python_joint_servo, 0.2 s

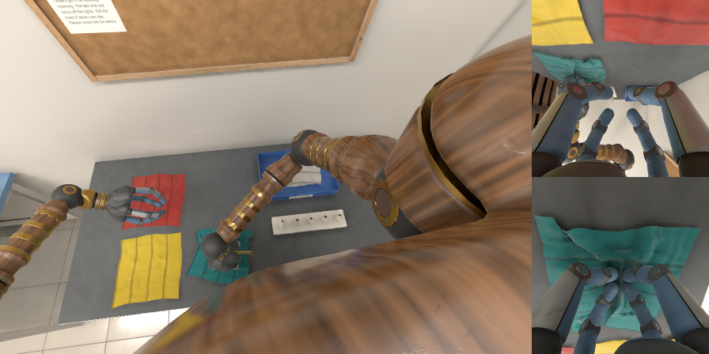R joints 21 44 -131 103 33 -73 1, 268 58 841, 0 0 -100, -30 95 0, 18, tips 0 -20 177, 18 0 176, 0 18 176, -18 0 176. L joints 64 56 -112 78 112 -70 -151, 540 214 979, -29 -71 -64, 82 16 -54, 40, tips 0 30 179, 30 0 179, 0 -29 179, -30 0 179. Torso joints 637. Base. Head -28 64. Camera 91 -26 1860, 38 -20 -90, -46 -89 0
right.servo_j([0.373, 0.770, -2.281, 1.793, 0.582, -1.281, 0.015])
right.gripper.move(0.018)
right.move_thumb(0.000, -0.020, 0.177)
right.move_index(0.018, 0.000, 0.176)
right.move_middle(0.000, 0.018, 0.176)
right.move_ring(-0.018, 0.000, 0.176)
left.servo_j([1.114, 0.985, -1.947, 1.361, 1.958, -1.224, -2.631])
left.gripper.move(0.040)
left.move_thumb(0.000, 0.030, 0.179)
left.move_index(0.030, 0.000, 0.179)
left.move_middle(0.000, -0.029, 0.179)
left.move_ring(-0.030, 0.000, 0.179)
torso.move(0.637)
base.move(0.000, 0.000, 0.000)
head.move(-0.480, 1.119)

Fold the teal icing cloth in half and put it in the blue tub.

right.gripper.move(0.025)
right.move_thumb(0.000, -0.023, 0.178)
right.move_index(0.022, 0.000, 0.179)
right.move_middle(0.000, 0.023, 0.179)
right.move_ring(-0.022, 0.000, 0.179)
left.gripper.move(0.039)
left.move_index(0.031, 0.000, 0.179)
